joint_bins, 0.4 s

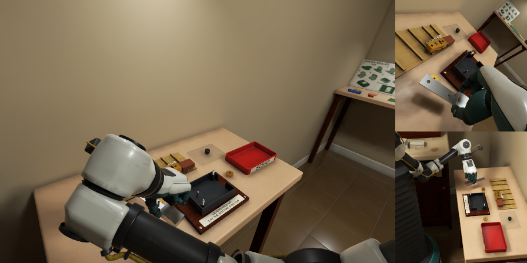R joints 27 -7 79 -47 -114 96, 455 -286 935, -1 -3 -100, -32 -95 3, 15, tips 15 26 124, 16 68 125, 7 44 65, -9 40 58, -21 41 52. Torso joints 429. Base. Camera 315 15 1313, 23 -85 -47, -95 -31 9

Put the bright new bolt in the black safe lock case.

134 131 120 132 129 129 1 128 128 128 128 128 128 128 129 127 127 129 128 128 128 128 128 128 128 128
